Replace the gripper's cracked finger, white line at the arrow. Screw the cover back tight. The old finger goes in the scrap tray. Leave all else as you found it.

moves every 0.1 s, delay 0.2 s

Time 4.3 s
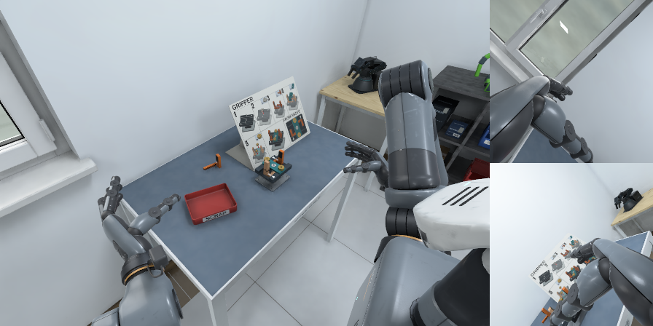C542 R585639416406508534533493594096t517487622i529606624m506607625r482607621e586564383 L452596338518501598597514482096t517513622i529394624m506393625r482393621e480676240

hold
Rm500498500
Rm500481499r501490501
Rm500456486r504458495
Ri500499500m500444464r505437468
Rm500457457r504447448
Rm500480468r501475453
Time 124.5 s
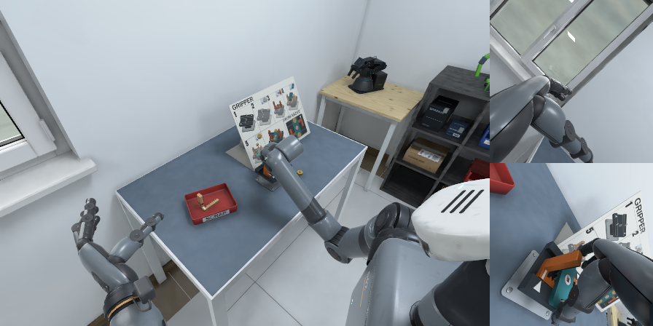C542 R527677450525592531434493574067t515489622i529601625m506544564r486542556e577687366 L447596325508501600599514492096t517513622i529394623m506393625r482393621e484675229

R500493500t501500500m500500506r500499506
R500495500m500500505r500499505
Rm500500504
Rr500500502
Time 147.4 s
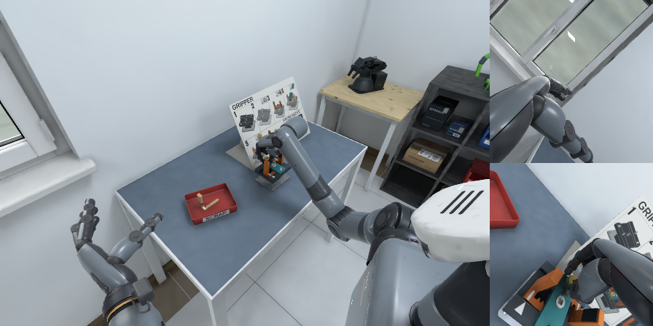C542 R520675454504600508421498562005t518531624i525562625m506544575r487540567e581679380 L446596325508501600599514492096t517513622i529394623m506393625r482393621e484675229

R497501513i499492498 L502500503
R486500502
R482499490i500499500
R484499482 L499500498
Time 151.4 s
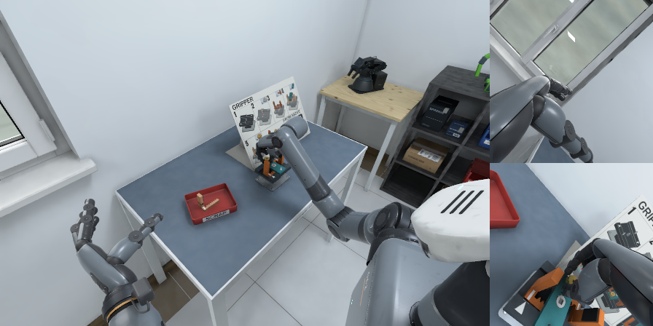C542 R520675454504600508421498562005t518531623i525562625m506544575r487540567e581679379 L446596324508501600599514492096t517513622i529394623m506393625r482393621e484675228

R503501513i499493499
Ri500496499 L501499502
Ri500499500 L500499500
R499499499i500501500
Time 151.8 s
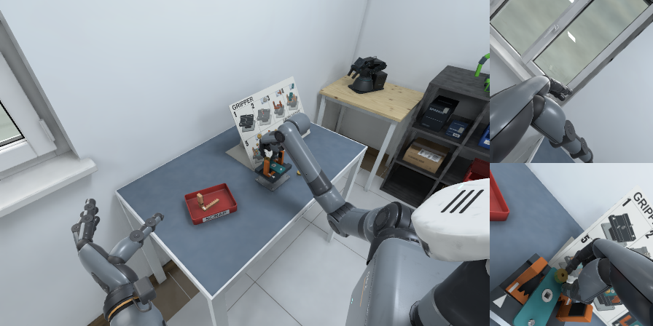C542 R523675460504600508421498562006t517531624i525562625m506544575r487540567e581677382 L447596325508501600599514492096t517513622i529394623m506393625r482393621e484675228

L500500498
R499500500 L500500499
R495499500
R489499499
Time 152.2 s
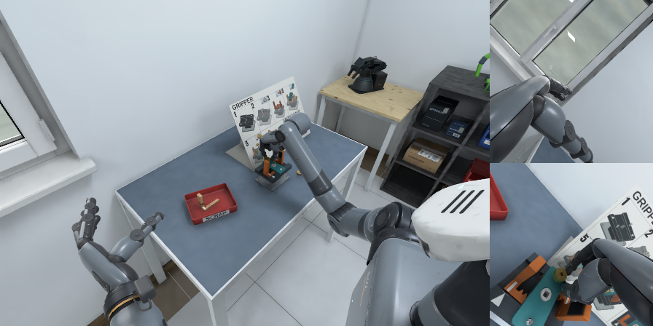C542 R523675460504600508422498562006t517530623i525562625m506544575r487540567e581677382 L447596325508501600599514492096t517513622i529394623m506393625r482393621e484675229

R485499494
R485500486
R490500482t505505500
R498500482t508509499 L498501498
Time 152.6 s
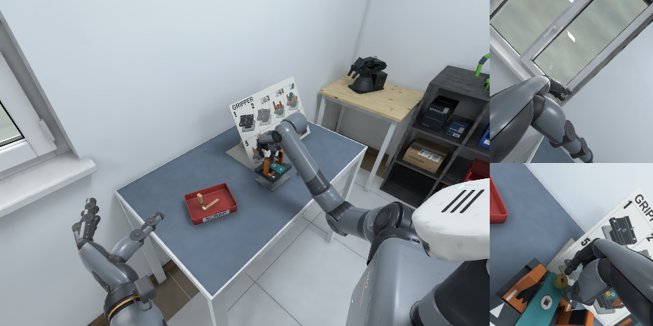C542 R520675459504600508422498562010t513526624i525562625m506544575r487540567e580676382 L447596325509501600599514491096t517513622i529394623m506393625r482393621e484675229

R507500491t507511499
R516500504 L499500499
R518501514t500501500 L501499501
R512501519t498498500 L502499502
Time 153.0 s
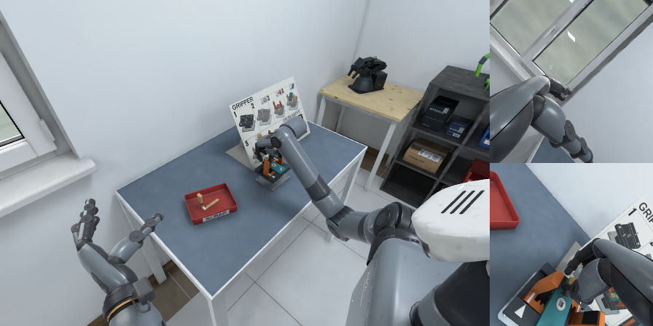C542 R519674453504600509421498562006t518531624i525562625m506544575r487540567e580679380 L446596325508501600599514492096t517513622i529394623m506393625r482393621e484675228

R503501517i500494499 Le501502504
R491500508i499493499 L502500502
R483499496i500498499
R482499485 L499500499
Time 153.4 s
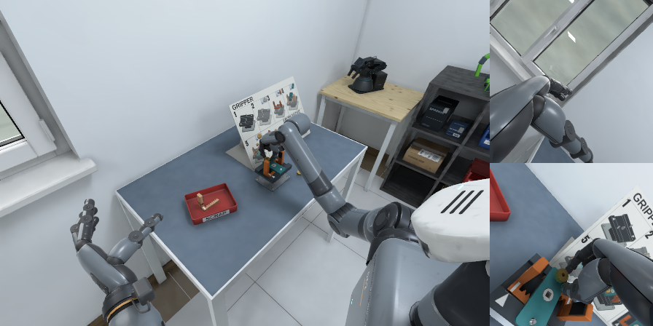C542 R523675460504600508421498562006t517531624i525564625m506544575r487540567e581677382 L447596325508501600599514492096t517513622i529394623m506393625r482393621e484675229

R488500480i500501500 L499500498
R498500482t507507499
R508500492t507510499 L498501497
R516500504t503506499
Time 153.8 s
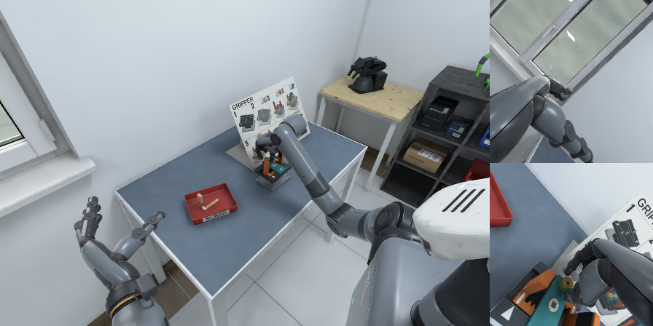C542 R518675456504600508422498562013t512523624i525561624m506544575r487540567e580678381 L447596326509501600599515491096t517513622i529394623m506393625r482393621e484675230

R517500513t500501500 L501499501
R512500519 L501499502
R503501517t498498500i499493498
R491501508 L502500502
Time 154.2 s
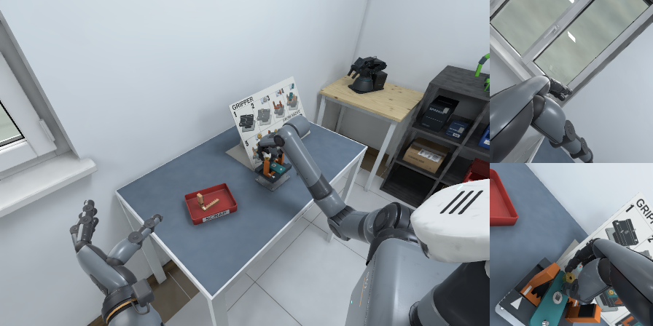C542 R521675455504600508421498561007t518532623i525568626m506544575r487540567e582678380 L446596324508501600599514492096t517513622i529394623m506393625r482393621e484675229

R483499496t499499500 L501500501
R482498485i500501500 L499500499
R488499481t503503500i500501501 L499500498
R499500482t507508500
